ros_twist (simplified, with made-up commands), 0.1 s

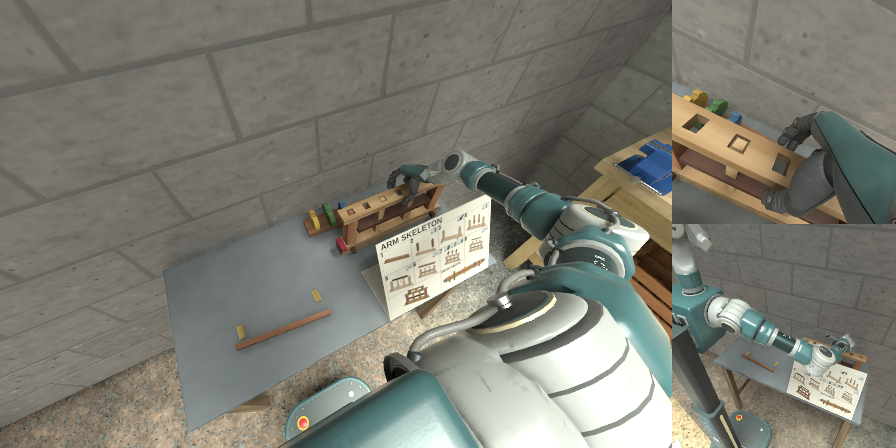R 526 -468 206, 4 28 -96, 100 0 4, 58, tips 16 9 125, 24 82 125, 6 82 126, -10 41 59, -22 40 53. Base. Head -27 56. Camera 116 -39 866, 50 -25 -83, -45 -89 0

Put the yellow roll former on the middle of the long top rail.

twist: {linear: {x: 0.000, y: 0.000, z: 0.000}, angular: {x: 0.00, y: 0.00, z: 0.00}}
gripper: {position: 0.060}
thumb: {thumb_x: 0.000, thumb_y: 0.000, thumb_z: 0.000}
index: {index_x: 0.000, index_y: 0.000, index_z: 0.000}
middle: {middle_x: 0.000, middle_y: 0.000, middle_z: 0.000}
ring: {ring_x: 0.000, ring_y: 0.000, ring_z: 0.000}
little: {little_x: 0.000, little_y: 0.000, little_z: 0.000}
cmd_vel: {linear: {x: 0.000, y: 0.000}, angular: {z: 0.00}}
head: {pan: 0.00, tilt: 0.00}
